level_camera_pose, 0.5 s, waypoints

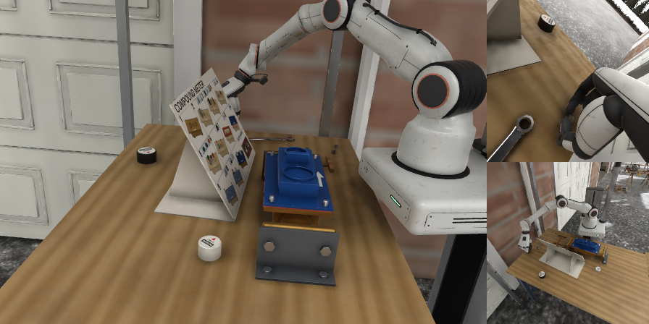R -54 506 1420, 1 100 0, -96 1 -29, 2, tips 25 49 155, 26 82 157, 9 64 89, -15 60 79, -31 60 72. Base. Camera 516, 2 40 92, 100 -6 0
R486627605501600500404501471002t500500500i500500500m500500500r500500500l500500500 B500500500

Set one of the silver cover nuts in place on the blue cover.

R491600601501600500404501471000t501506498i501493497l501500500
